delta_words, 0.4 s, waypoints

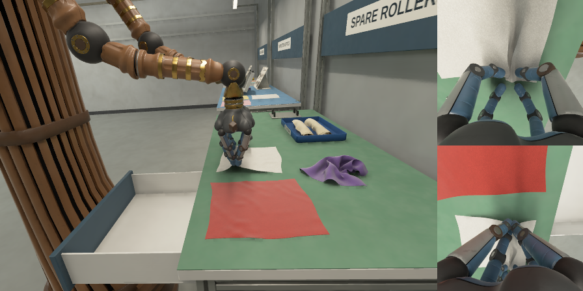R 39 317 709, 0 100 -4, -63 3 77, 6, tips 0 -6 182, 6 7 182, 2 20 174, -8 5 183. L 63 349 948, 0 100 5, -78 3 -63, 36, tips 0 28 177, 28 0 176, 0 -27 176, -28 0 176. Base. Camera 1186, -2 34 94, 100 7 0

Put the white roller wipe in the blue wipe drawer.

R right 0 close 6t500518489i475493486m498493497r528495484 L right 1 down 2 tipaway 0 close 3t500499500i499500500m500501500r501500500
